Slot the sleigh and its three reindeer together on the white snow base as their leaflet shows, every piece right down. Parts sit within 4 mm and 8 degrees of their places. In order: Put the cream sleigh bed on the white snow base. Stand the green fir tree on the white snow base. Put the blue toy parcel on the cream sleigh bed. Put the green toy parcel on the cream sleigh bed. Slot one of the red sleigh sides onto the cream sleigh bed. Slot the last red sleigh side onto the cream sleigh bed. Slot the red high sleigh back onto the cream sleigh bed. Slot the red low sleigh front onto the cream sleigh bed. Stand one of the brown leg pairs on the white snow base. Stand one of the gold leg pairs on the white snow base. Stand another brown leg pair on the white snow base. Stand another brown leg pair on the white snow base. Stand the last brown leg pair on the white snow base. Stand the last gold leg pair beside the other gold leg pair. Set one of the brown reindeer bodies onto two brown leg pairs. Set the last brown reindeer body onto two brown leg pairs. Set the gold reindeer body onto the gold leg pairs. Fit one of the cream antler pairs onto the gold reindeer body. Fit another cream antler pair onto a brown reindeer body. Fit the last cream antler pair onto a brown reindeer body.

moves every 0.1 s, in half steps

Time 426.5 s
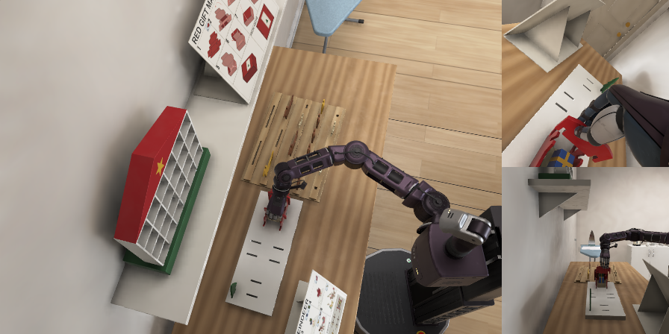C565 R493913384501600500469500405001t512532604i516547606m503546605r490558603l477559592e562863419

R492534503
hold
hold
R502498499503500501500
hold
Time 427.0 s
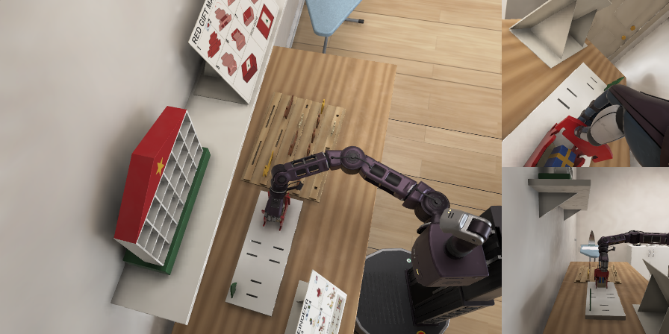C565 R492917385500600500472500404001t512532604i516547606m503546605r490558603l477559592e561866417

hold
R502506503488494501500
R503516508481490501500
R504524507484492501500
R504524502
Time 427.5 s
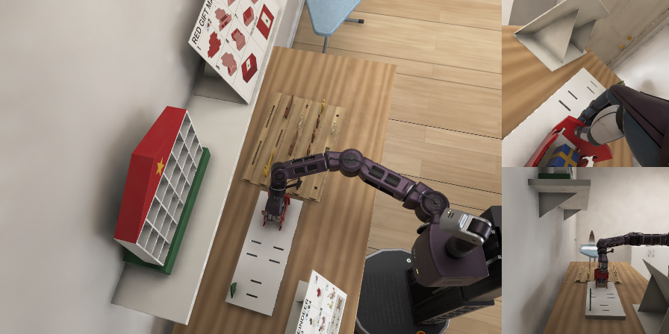C565 R492920386500600492476492403001t512532604i516547606m503546605r490558603l477559592e560871417

R503522498
R501518497502500499500
R501510497
hold
hold
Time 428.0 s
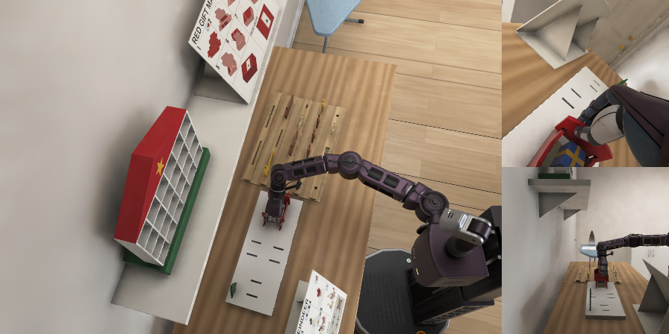C565 R492924386501600491477492403001t512532604i516547606m503546605r490558603l477559592e559873416

hold
R503500498
R503500498498500501500
R504500499
R502500499
R502504499
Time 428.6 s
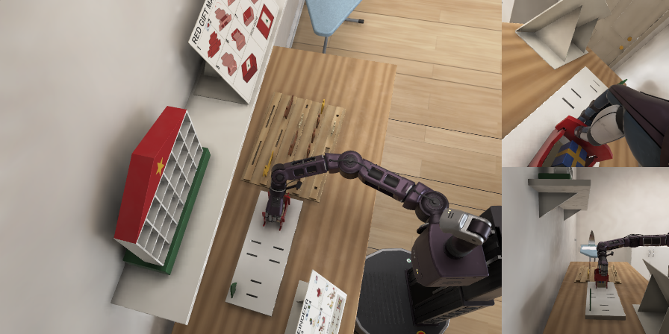C565 R492925386500600491477491403001t512532604i516547606m503546605r490558603l477559592e560873416

R502506496
R503508498
R502510499
R502510499
R503510498
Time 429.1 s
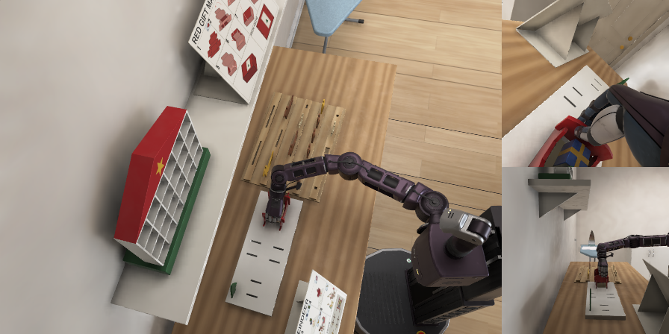C565 R492927386500600491477491403001t512532604i516547606m503546605r490558603l477559592e560875415

R503508498
R502508499
R502508499
R503510498
R503508498
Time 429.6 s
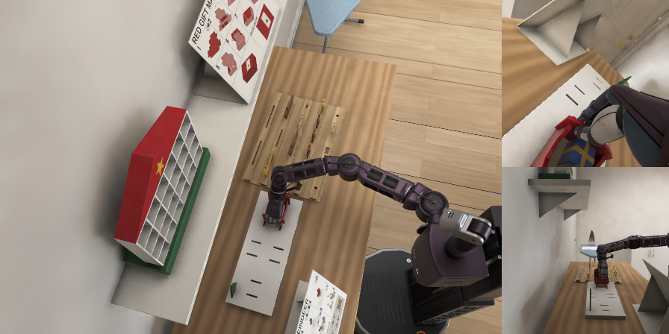C565 R492930386500600491477491403001t512532604i516547606m503546605r490558603l477559592e559876415

hold
hold
hold
Rt497488499i499508500m500509499
Rt497484498
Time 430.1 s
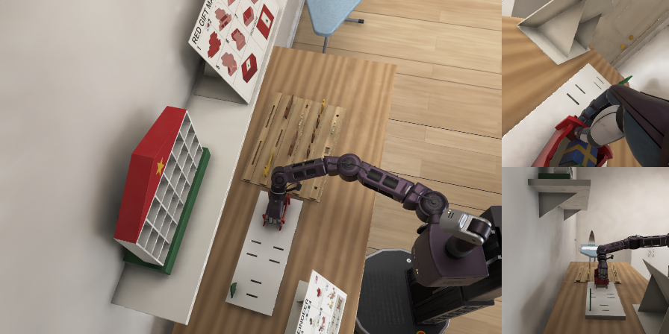C565 R492931386500600491477491403008t511529604i516549606m503550604r490558603l477559592e559877415

Rt498484498i499508500m501508499
Rt499491500i500506501m500507501
Rt500501501i500501501m500503501
Rt500505501m499501501
hold
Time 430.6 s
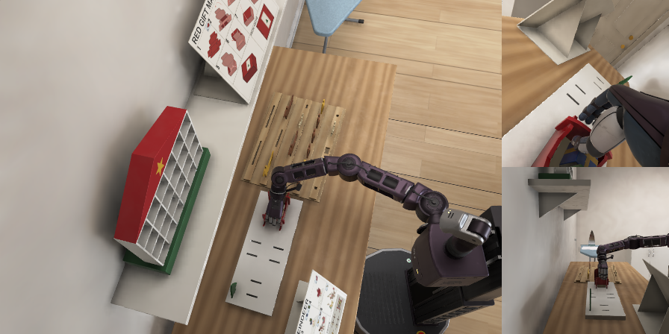C565 R492930386500600491477491403023t510520603i515555607m503557605r490558603l477559592e559877415

Rm500499500
Rt500502500m500499500
hold
hold
R502484499t502499501i502502498m501501500
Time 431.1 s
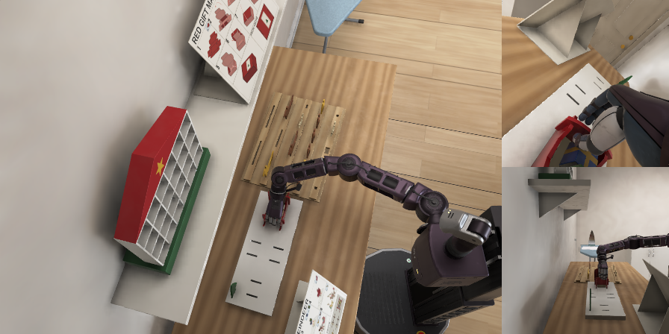C565 R492930386500600491477491403020t510523604i516555607m503556605r490558603l477559592e559877415

R502470499
R504452502500502500500t502499501i502502499e509472513
R508440512501508502500e519460528
R520436540504524507500
R534444568508542512500
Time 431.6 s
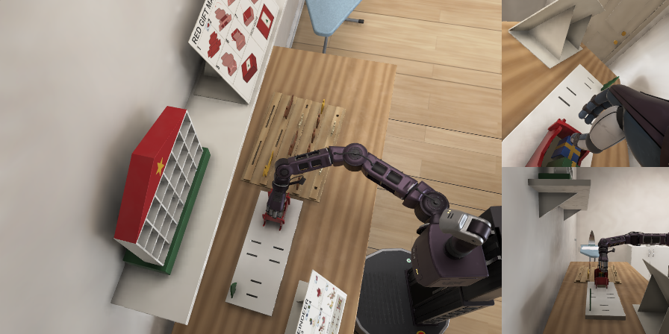C565 R494918392496600493466492406023t512522605i518557605m504557605r490558603l477559592e564869422

R546462592511556517500
R550482602514564517500
R550498602516566516500
R549508600516564513500
R549512600518564512500
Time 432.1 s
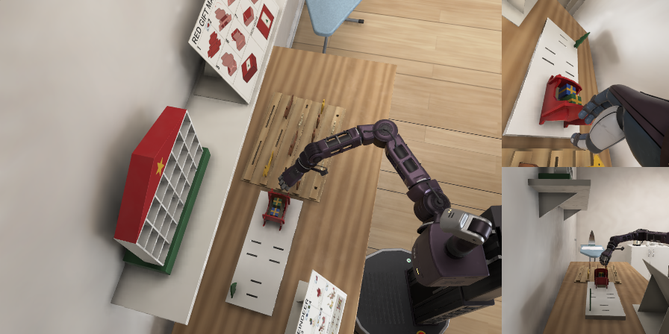C565 R506915419484598512422495438023t512522605i518557605m504557605r490558603l477559592e592864442

R548512603520566511500
R545512602522566507500
R545514605522568504500
R542516604523568501500
R542516604522566497500
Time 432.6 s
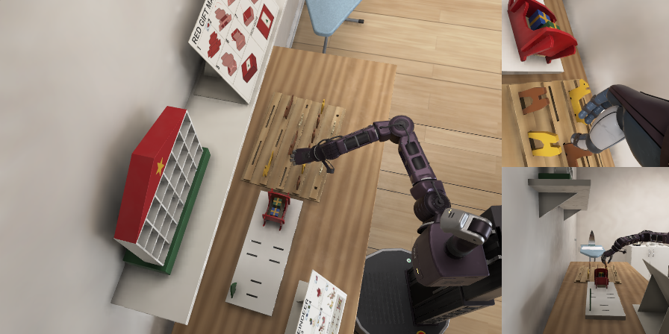C565 R518919446494593537400497491023t512522605i518557605m504557605r490558603l477559592e607867447

R540520601523564494500
R536522592520558494500
R528526570515544494500
R518528548511532495500
R510518525508518497500
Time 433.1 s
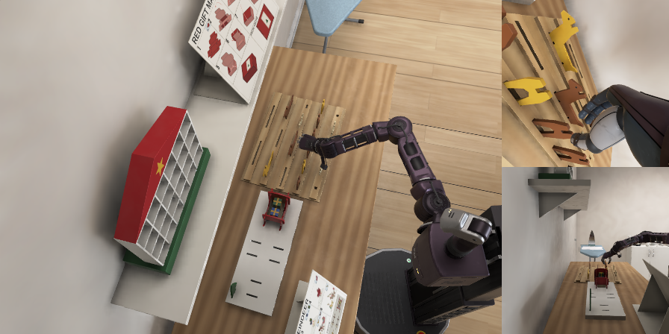C565 R526925465515587547405500530023t512522605i518557605m504557605r490558603l477559592e607868447

hold
hold
hold
hold
R499500498
Re492492498
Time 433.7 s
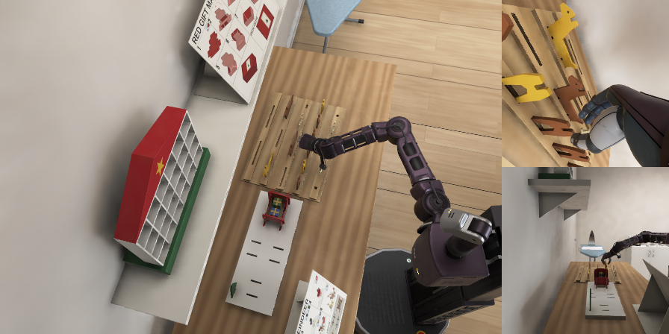C565 R526925466515587548405500531023t512522605i518557605m504557605r490558603l477559592e606869447

R499500498
hold
hold
hold
R504520499
R507540503
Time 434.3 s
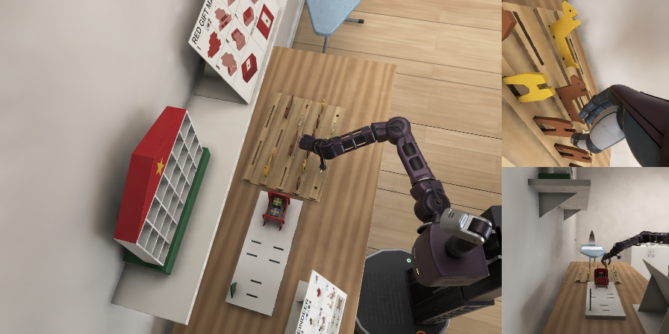C565 R526928466515587548405500531023t512522605i518557605m504557605r490558603l477559592e606869447

R507552503
R503548501
R501530497
hold
hold
hold
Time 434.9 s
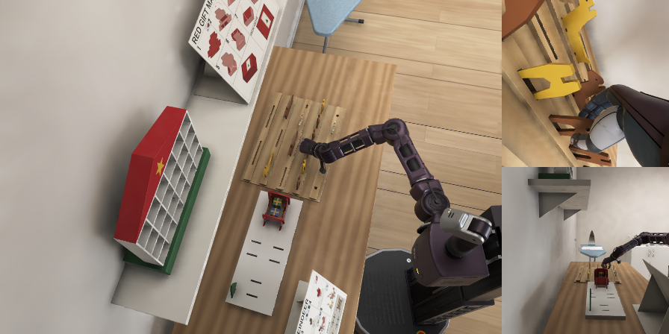C565 R527936467515587548405500531023t512522605i518557605m504557605r490558603l477559592e604870446

hold
Rt501507500i500494500m500494500
Rt501511500i500492500m499491501
Ri500492500m499491500
Ri500493500m500493500
hold
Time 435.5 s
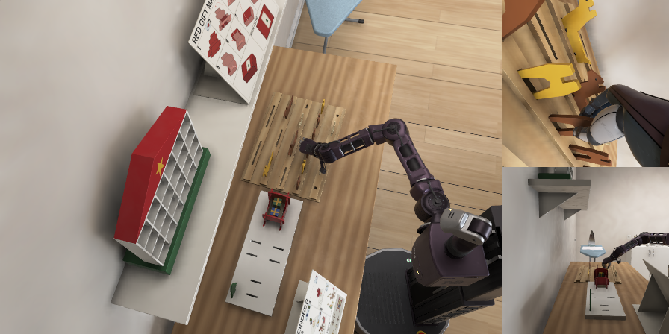C565 R527936467515587548405500531004t513531605i518548606m503548606r490558603l477559592e604870446

Rt500503499m501496499
Rt500505499i499496499m500496498
Rt499507498i499495498m500495497
Rt499509497i499494497
Rt499511496i499495498m500496497
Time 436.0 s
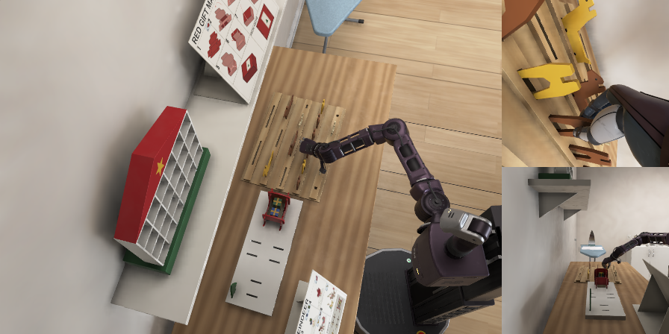C565 R527936467515587548405500531002t513531605i517546605m503545605r490558603l477559592e604870446

Rt499513495i500495497
hold
hold
R502488499
R502476499
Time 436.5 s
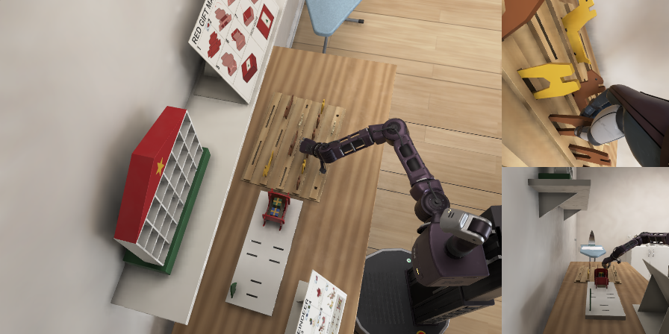C565 R527935467515587548405500531001t512533604i518547605m503547605r490558603l477559592e604870447

R501464497
R501456497
R501436497
R499416496
R491400480500492500500
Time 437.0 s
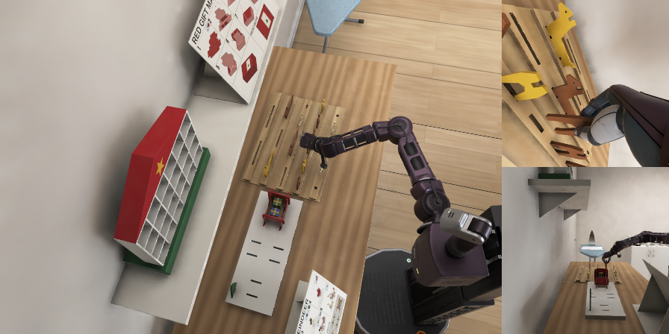C565 R526922466515587548405499531001t512533604i518547605m503547605r490558603l477559592e608868447

R480396460501482497500
R463410431502470499500
R451436410500460500500
R442462394500454500500
R441480388500450500500e457482486
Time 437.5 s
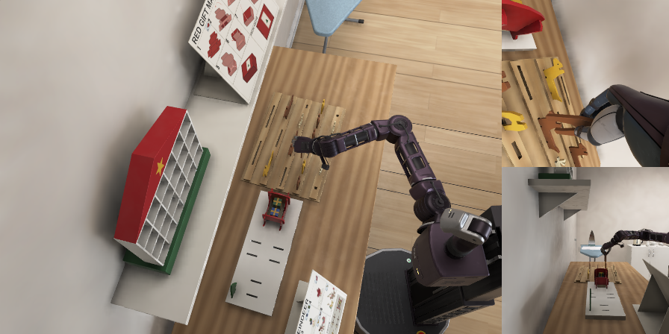C565 R516902449502587550400500504001t512533604i518547605m503547605r490558603l477559592e603865446

R441490388500450500500e450482483
R440492386500448500500e448482480
R440496386500448500500
R441496388498450501500
R441496388498450501500
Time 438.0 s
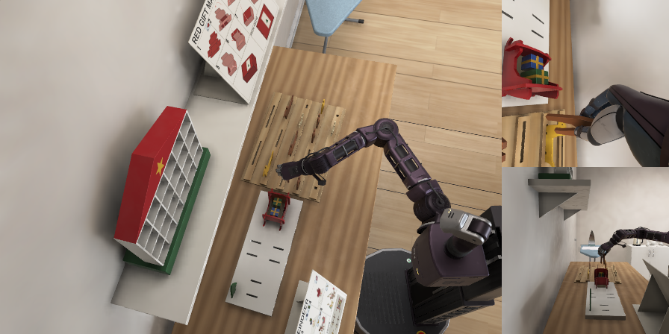C565 R500901420480586546408501460001t512533604i518547605m503547605r490558603l477559592e589861441

R439494389498448501500
R439496389500448500500
R439496389498448501500e432488450
R439496389498448501500
R440498391498450501500
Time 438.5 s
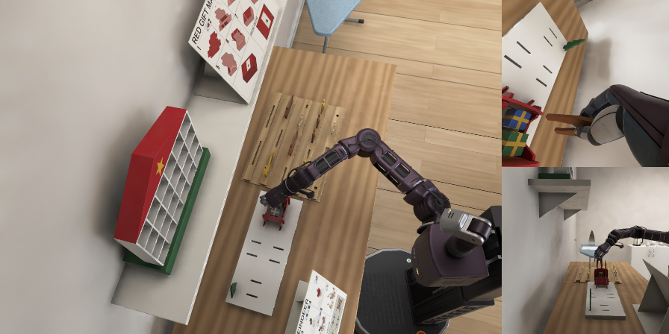C565 R483900392462587532436500423001t512533604i518547605m503547605r490558603l477559592e572858429

R441512392500450500500
R442526397499452503500
R451556410499458503500
R464584433499468503500
R481600462501482502500
